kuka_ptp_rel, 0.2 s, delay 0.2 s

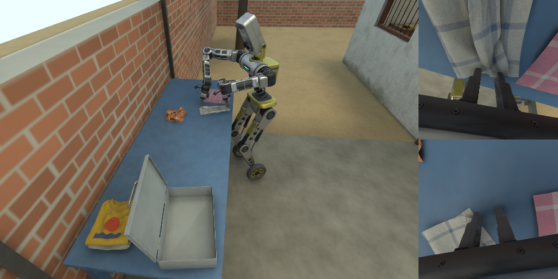R joints 94 39 -125 112 -118 56 110, 432 -167 24, 26 0 -96, -42 -90 -12, 24. L joints 79 -10 -110 96 91 -82 82, 224 -70 23, -17 21 -96, -42 -90 -12, 24. Torso joints 398. Base. Camera 879 1426 1013, -23 -73 -65, -95 32 -1

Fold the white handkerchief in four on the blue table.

L: PTP_REL {A1 -0.03, A2 -0.12, A3 0.03, A4 -0.14, A5 0.01, A6 -0.03, A7 -0.01}
